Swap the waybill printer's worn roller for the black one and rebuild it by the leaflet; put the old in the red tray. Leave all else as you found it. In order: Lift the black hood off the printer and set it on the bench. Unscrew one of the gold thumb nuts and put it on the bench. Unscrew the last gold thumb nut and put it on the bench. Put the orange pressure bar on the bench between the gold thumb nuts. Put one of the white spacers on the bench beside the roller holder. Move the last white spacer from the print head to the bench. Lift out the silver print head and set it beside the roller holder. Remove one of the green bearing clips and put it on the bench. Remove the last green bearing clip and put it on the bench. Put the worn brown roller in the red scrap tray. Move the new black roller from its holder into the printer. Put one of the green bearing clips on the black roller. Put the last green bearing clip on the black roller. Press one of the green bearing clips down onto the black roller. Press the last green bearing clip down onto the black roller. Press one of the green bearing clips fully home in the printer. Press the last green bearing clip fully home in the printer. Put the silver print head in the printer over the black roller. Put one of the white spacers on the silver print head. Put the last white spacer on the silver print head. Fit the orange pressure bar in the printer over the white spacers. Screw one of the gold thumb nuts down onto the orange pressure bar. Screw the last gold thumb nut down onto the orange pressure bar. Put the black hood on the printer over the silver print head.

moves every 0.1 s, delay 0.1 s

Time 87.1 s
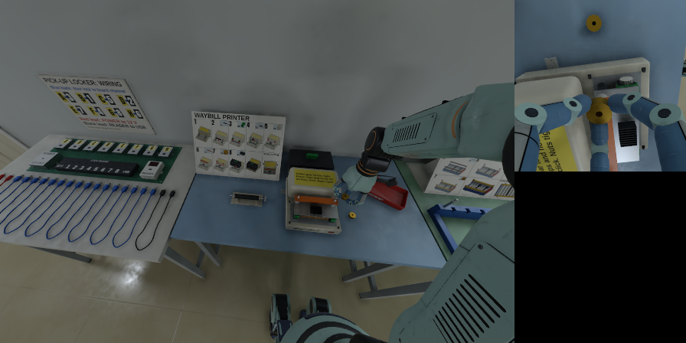C551 R584638327500600500418500443020t500481646i516508646m484509647e562518265

R530512496500551499500i491493495m508494496
R531513496500551499500t500510496
R531514496500551500500t500509496
R531516496500552500500
R530517496500551500500
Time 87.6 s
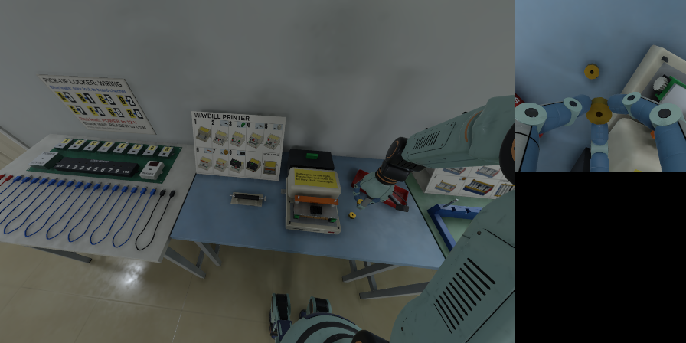C551 R600646325499600500407499536020t500481646i515508646m484508646e570522270

R530518496500551499500
R531520496499551499500
R531522496500551500500
R531524496500551500500
R527529495500546499500
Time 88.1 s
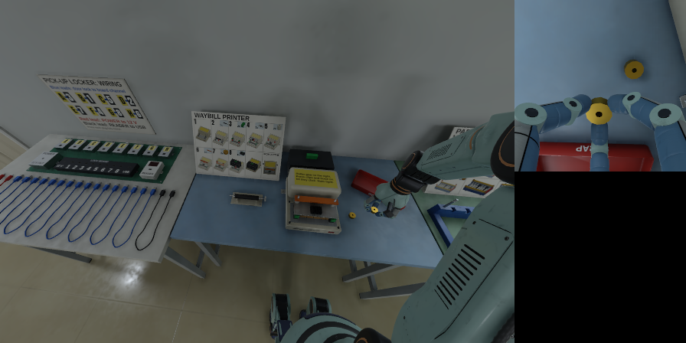C551 R617657322499600500476500597020t500481646i515508646m484508646e581530276

R522532497500537499500
R511527499500521500500
R504521500
R500513499t500508496i493493496m505495497
R499508499t500507497i494494497m503497498
